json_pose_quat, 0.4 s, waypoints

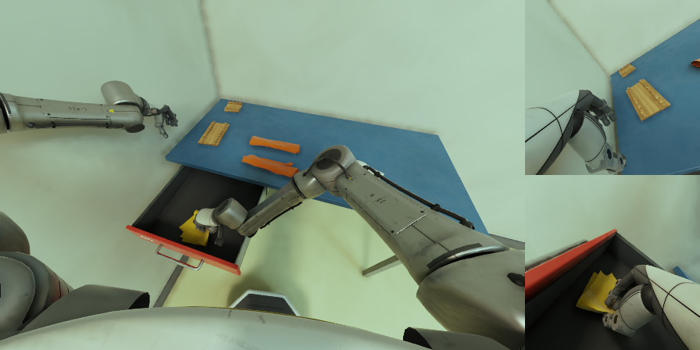R 396 265 37, 2 9 -100, 20 97 9, 13, tips 16 36 134, 25 65 135, 7 66 135, -12 66 131. L 722 475 284, 7 0 -100, -100 0 -7, 59, tips 12 -13 134, 25 -88 135, 7 -88 135, -12 -89 131. Base. Head 6 50. Camera 133 12 739, 64 7 -77, 11 -99 0
{"right": {"position": [0.396, 0.265, 0.037], "rotation": [0.006, 0.103, 0.994, 0.045], "gripper": 0.013, "thumb": [0.016, 0.036, 0.134], "index": [0.025, 0.065, 0.135], "middle": [0.007, 0.066, 0.135], "ring": [-0.012, 0.066, 0.131]}, "left": {"position": [0.722, 0.475, 0.284], "rotation": [0.024, -0.708, 0.706, -0.025], "gripper": 0.059, "thumb": [0.012, -0.013, 0.134], "index": [0.025, -0.088, 0.135], "middle": [0.007, -0.088, 0.135], "ring": [-0.012, -0.089, 0.131]}, "base": [0.000, 0.000, 0.000], "head": [0.106, 0.874]}

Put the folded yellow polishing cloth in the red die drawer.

{"right": {"position": [0.395, 0.263, 0.038], "rotation": [0.003, 0.103, 0.994, 0.036], "gripper": 0.034, "thumb": [0.015, 0.025, 0.134], "index": [0.025, 0.077, 0.135], "middle": [0.007, 0.077, 0.135], "ring": [-0.012, 0.077, 0.131]}, "left": {"thumb": [0.013, -0.014, 0.134]}, "head": [0.107, 0.874]}
